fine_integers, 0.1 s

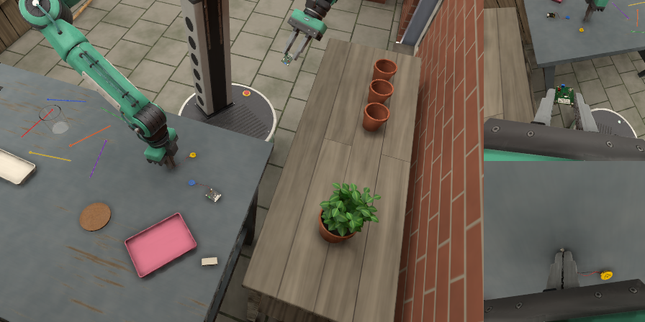R 466 -522 14, 10 5 -99, -55 84 -1, 1. L 459 -36 214, 12 -69 -71, -98 -17 0, 29. Camera 1060 -678 902, -44 33 -84, 59 80 0
46569,-52240,1410,-8693,29032,333,81,45892,-3623,21417,19358,-16239,7954,2891

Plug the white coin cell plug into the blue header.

46569,-52235,1398,-8693,29032,334,371,45894,-3631,21419,19349,-16237,7953,1886
